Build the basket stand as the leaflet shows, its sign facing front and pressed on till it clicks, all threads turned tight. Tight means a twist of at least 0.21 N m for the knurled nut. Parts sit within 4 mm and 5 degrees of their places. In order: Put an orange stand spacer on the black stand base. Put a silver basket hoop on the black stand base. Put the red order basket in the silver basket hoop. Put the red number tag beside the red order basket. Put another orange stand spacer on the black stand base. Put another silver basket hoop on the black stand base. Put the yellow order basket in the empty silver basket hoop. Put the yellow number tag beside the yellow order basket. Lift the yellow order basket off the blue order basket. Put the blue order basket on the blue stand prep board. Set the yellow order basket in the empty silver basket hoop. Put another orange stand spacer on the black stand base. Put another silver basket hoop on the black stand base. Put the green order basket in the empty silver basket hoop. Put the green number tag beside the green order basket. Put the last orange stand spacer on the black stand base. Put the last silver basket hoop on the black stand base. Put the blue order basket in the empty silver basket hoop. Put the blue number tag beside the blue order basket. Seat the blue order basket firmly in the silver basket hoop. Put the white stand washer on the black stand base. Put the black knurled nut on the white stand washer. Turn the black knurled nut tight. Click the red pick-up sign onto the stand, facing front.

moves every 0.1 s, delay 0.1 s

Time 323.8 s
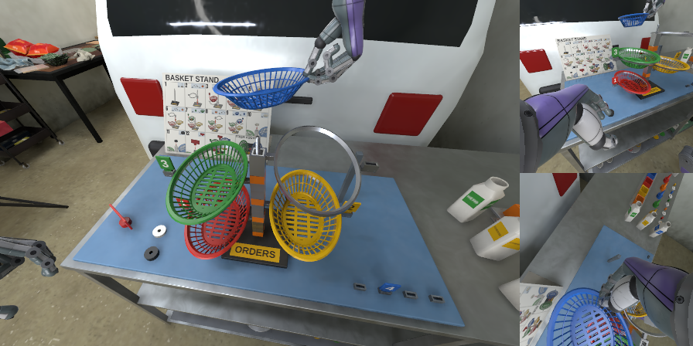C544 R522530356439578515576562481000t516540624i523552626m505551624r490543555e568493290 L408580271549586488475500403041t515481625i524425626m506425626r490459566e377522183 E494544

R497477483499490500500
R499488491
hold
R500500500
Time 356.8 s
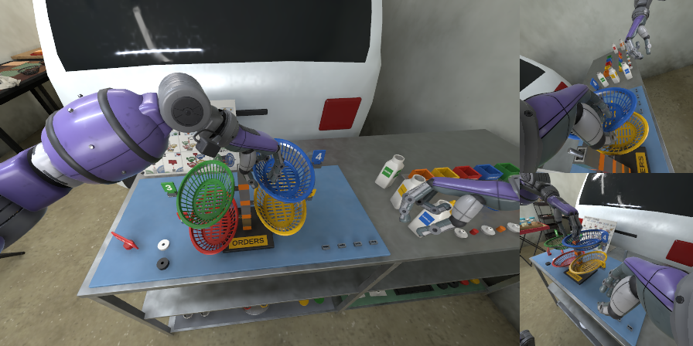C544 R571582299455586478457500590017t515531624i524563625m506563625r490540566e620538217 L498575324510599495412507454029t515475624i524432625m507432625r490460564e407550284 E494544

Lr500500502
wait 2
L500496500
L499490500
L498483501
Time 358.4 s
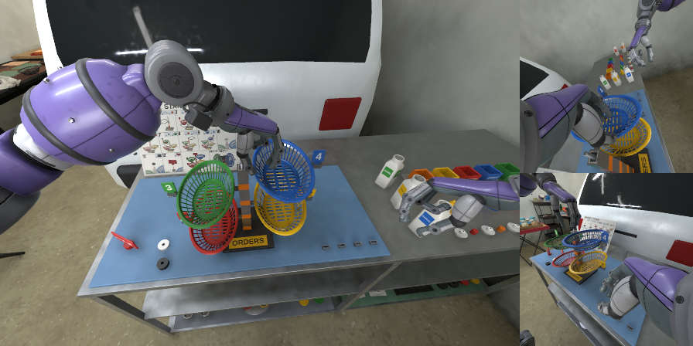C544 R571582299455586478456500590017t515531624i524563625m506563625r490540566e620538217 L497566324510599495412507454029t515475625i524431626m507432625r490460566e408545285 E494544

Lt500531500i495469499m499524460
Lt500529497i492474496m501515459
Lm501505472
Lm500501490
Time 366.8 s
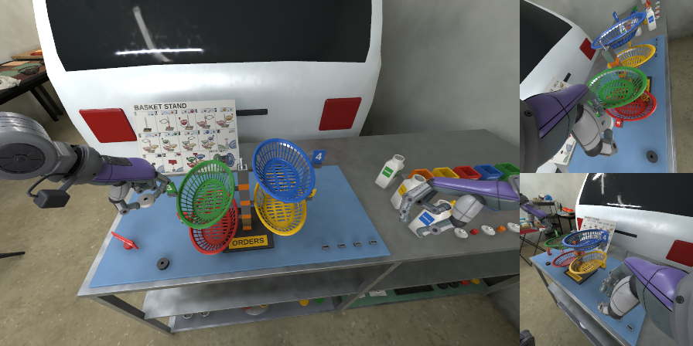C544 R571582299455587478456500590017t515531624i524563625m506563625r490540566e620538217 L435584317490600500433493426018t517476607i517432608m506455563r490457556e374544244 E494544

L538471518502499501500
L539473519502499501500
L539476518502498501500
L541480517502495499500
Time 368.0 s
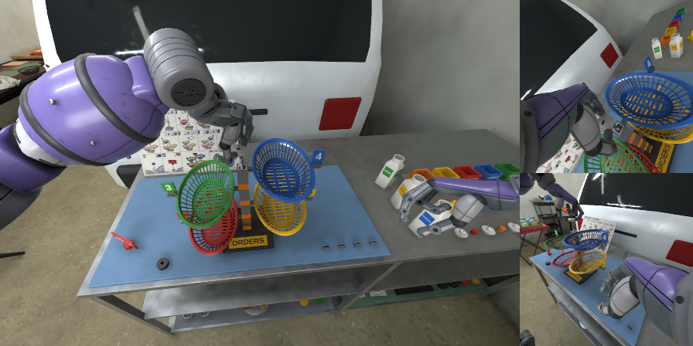C544 R571582299455587478457500590017t515531624i524563625m506563625r490540566e620538216 L484567336497600501458500409018t517476607i517432608m506455563r490457556e409543286 E494544

hold
hold
L500502501500500499500
L500505500
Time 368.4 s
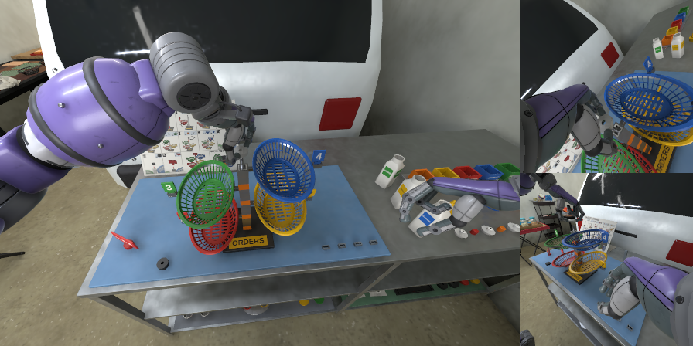C544 R571582299455586478457500590017t515531624i524563625m506563625r490540566e620538217 L485568336497600501459500409018t517476607i517432608m506455563r490457556e410544287 E494544

L500507500500500499500
L500508500500500499500
L500509500
L500510500
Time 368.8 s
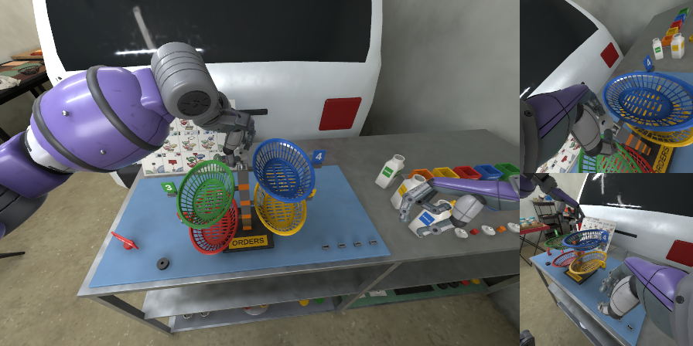C544 R571582299455586478457500590017t515531624i524563625m506563625r490540566e620538217 L485570336499600501459500409018t517476607i517432608m506455563r490457556e409545286 E494544

L500512500
L500513500
L500511499
L500508500
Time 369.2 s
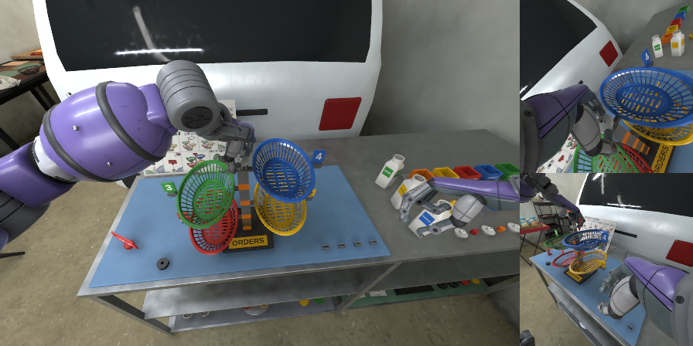C544 R571582299455586478457500590017t515531624i524563625m506563625r490540566e620538217 L485575336499600501459500409018t517476607i517432608m506455563r490457556e409548285 E494544

hold
L500501500
hold
Lt499494498
Lt499496499i501506498
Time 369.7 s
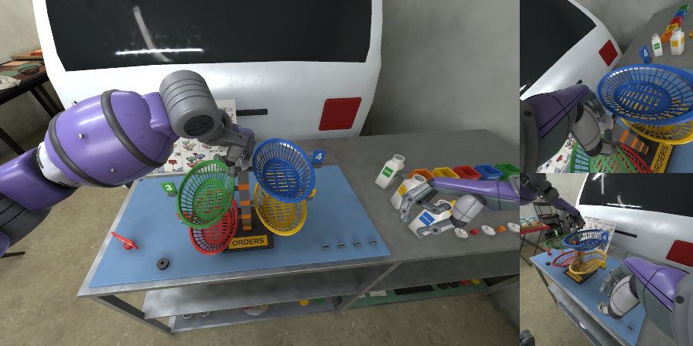C544 R571582299455586478457500590017t515531624i524563625m506563625r490540566e620538217 L485577336499600501459500409018t517476607i517432608m506455563r490457556e408550284 E494544

Lt500499499i500502499
Lt501501500i500499500
Lt501502500
Lt500503500i500498500
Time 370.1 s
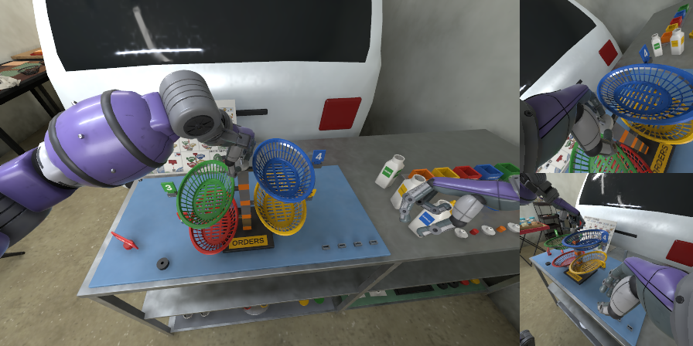C544 R571582299455586478457500590017t515531624i524563625m506563625r490540566e620538217 L485577336499600501459500409018t517476607i517431608m506455563r490457556e408550284 E494544

Lt500503500i500497500
Lt499505500i499494500m500500502r500501501
Lt499503500m500501506r500501505
Li499497500m500502507r500503507
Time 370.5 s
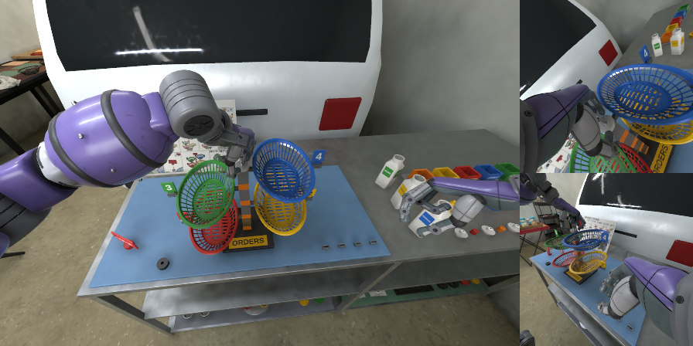C544 R571582299455586478457500590017t515531624i524563625m506563625r490540566e620538217 L485577336499600501459500409024t517480607i517428608m506455563r490457556e408549284 E494544

Lm500501507r500502507
Lm500500506r500501505
Lt500499500m500499506r500500503
Lm500499507
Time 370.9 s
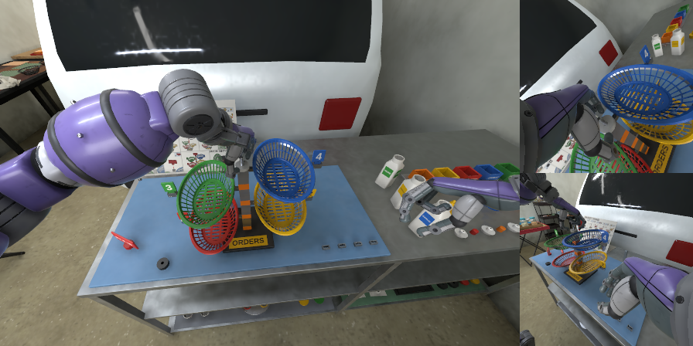C544 R571582299455587478457500590017t515531624i524563625m506563625r490540566e620538217 L485577336499600501459501409026t516482607i516425608m506457569r490460564e408549285 E494544

Lm500499505r500500501
Lm500499506
L501500500
L501496500
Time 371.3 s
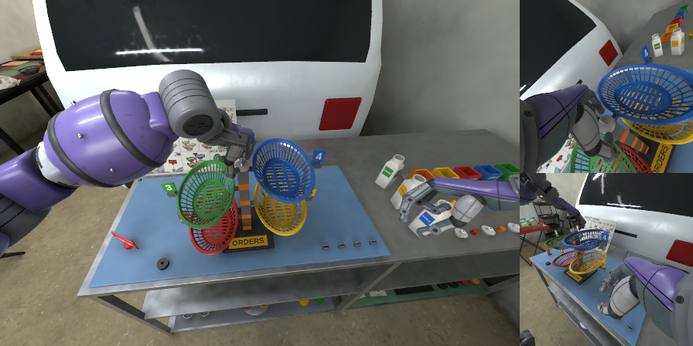C544 R571582299455586478456500590017t515531624i524563625m506563625r490540566e620538217 L485577336499600501459500409026t516481607i516425608m506456575r490460566e408549284 E494544

L501491500
L500485500
L500481500m500500498
L500483500m500500497
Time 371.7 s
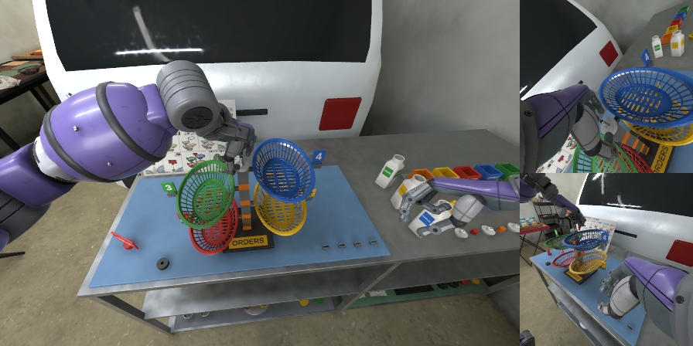C544 R571582299455586478456500590017t515531624i524563625m506563625r490540566e620538217 L485573336499600501459500409026t516481607i516425608m506456578r490460566e409548285 E494544

L500489500
L500494500
hold
L500500500
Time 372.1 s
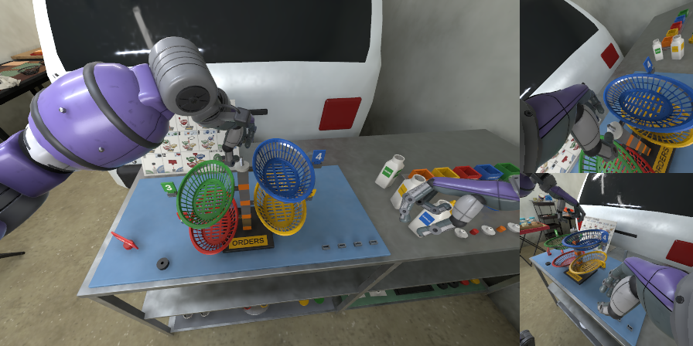C544 R571582299455586478457500590017t515531624i524563625m506563625r490540566e620538217 L485568336499600501459500409026t516481607i516425608m506456575r490460566e409545286 E494544

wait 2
Lt500502503i500497505m500501503
Lt501510512i501487514m499497521
Lt500520517i503477516m499476542
Lt499527513i505475510m500451545
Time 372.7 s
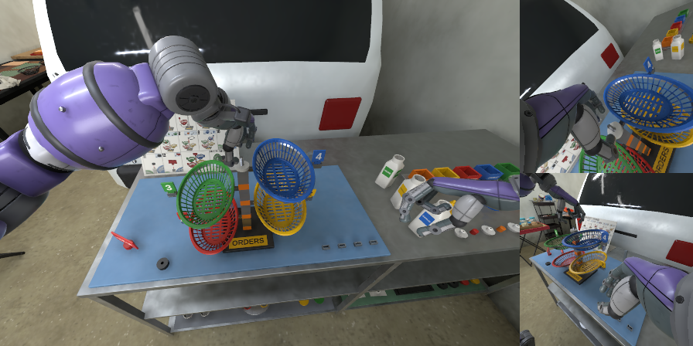C544 R571582299455586478457500590017t515531624i524563625m506563625r490540566e620538217 L485568336499600501459500409030t517483611i516420614m506457580r490460566e409545286 E494544

Lt500522505i505486504m501442529
Lt499511500i505493500m501462509
Lt499505499m501479501
hold
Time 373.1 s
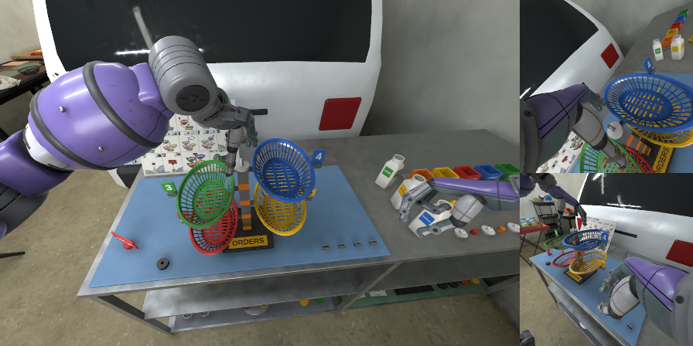C544 R571582299455586478457500590017t515531624i524563625m506563625r490540566e620538217 L485568336499600501459500409096t516511624i522396625m506399625r490460566e409545286 E494544

L498500499t499498501i501504501m500504500
L490497495500497499500t499491501i500510501m500511499
L480495490500494499500t500486501i500514500
L469493485500491498500t500487501i500511500m500511500e473496483
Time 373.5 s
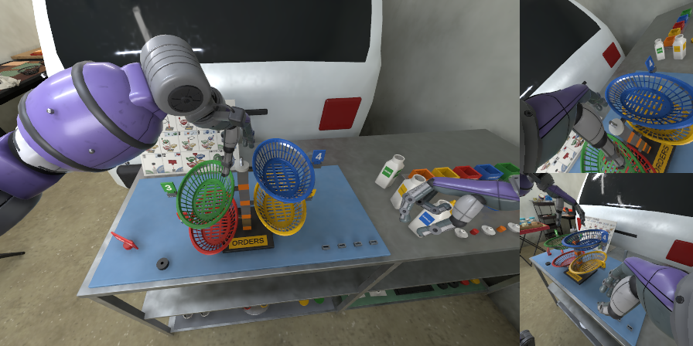C544 R571582299455586478456500590017t515531624i524563625m506563625r490540566e620538216 L482567334500600501462501408091t515508624i523402626m506403625r490460566e408545285 E494544

L459493480500490498500i500511499m500513500
L454498478500491499500i500512500m500512500
L455504479500494500500t500499498i500512500m500512500
L456510480t500493499i500505500m500505500
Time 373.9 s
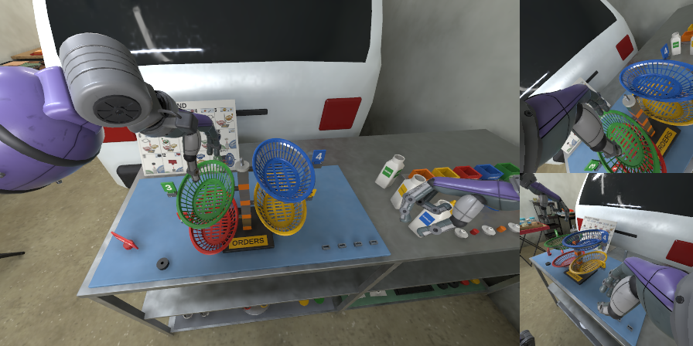C544 R571582299455586478457500590017t515531624i524563625m506563625r490540566e620538216 L467565327502600502473502404066t515496625i523415625m506415625r490460566e394544275 E494544

L456514480500499501500t500491499i500503500m500504500
L459518482500498502500t500490500m500502500
L462523483500497502500t500499500i500503500m500503500
L467528485500496501500t500495500i500505500m500505499r500500498
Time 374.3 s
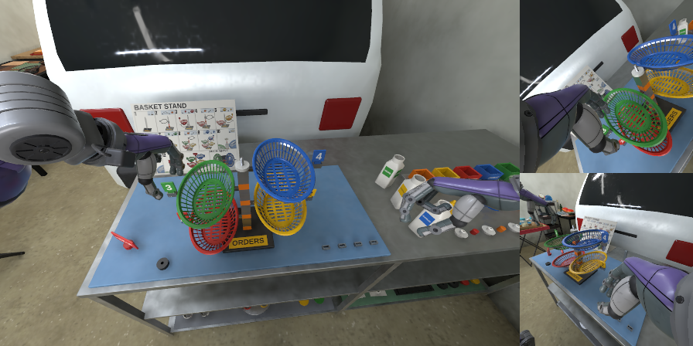C544 R571582299455586478457500590017t515531624i524563625m506563625r490540566e620538217 L446573318500600503477502403050t515487624i523422625m506422625r490460566e380545256 E494544

L471532486500496500500t500497500i500501500m501500500r500500501
L476537488499494500500t500495500i500501500m500501500r500501500
L480542489499493500500t500499500i500498500m500498501r500500501e494499476
L485547491499492500500
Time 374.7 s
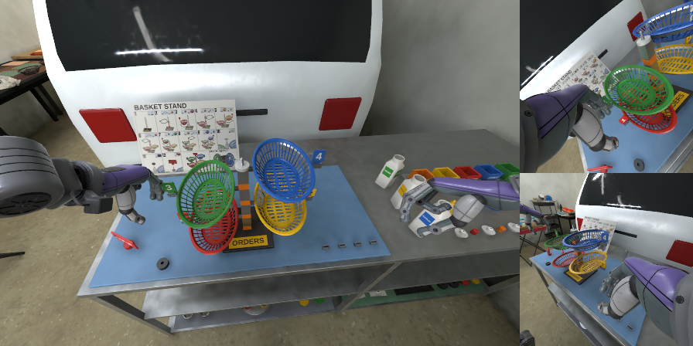C544 R571582299455586478457500590017t515531624i524563625m506563625r490540566e620538217 L435585313499600502483502401045t515484624i523424625m507424625r490460566e373544239 E494544

L488548492500491500500
L489550492500491500500i500499500m500499500
L489551493499491500500
L490550493499490499500
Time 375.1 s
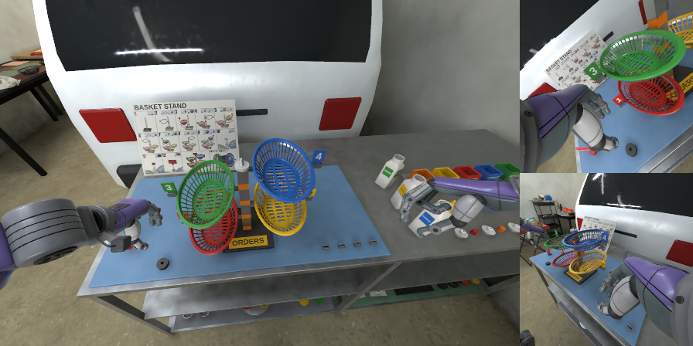C544 R571582299455586478457500590017t515531624i524563625m506563625r490540566e620538216 L429606309499600501496501400046t515484624i523423625m506423626r490460566e372548233 E494544

L491549493500491499500
L493544495500494500500
L496536497500497500500
L499521499e503507503
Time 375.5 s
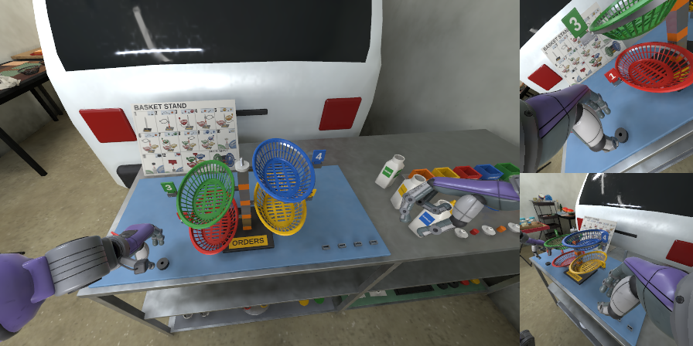C544 R571582299455587478457500590017t515531624i524563625m506563625r490540566e620538217 L425627306500600500509500400047t515484624i523423625m506423625r490460566e374556232 E494544

L500507499
hold
hold
L500504500
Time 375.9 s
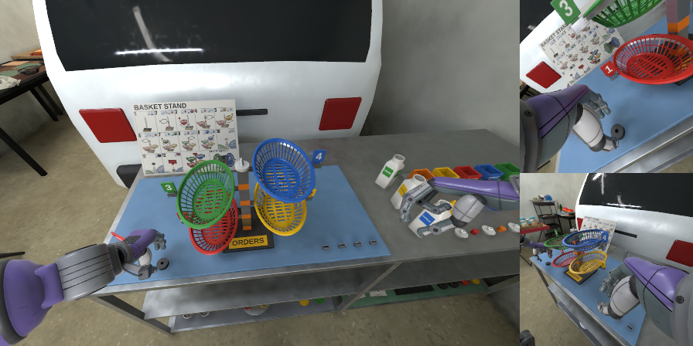C544 R571582299455586478457500590017t515531624i524563625m506563625r490540566e620538216 L425633306501600500509500400047t515484624i523423625m506423625r490460566e375557232 E494544

L500510500
L500516500
L500519500
L500517500
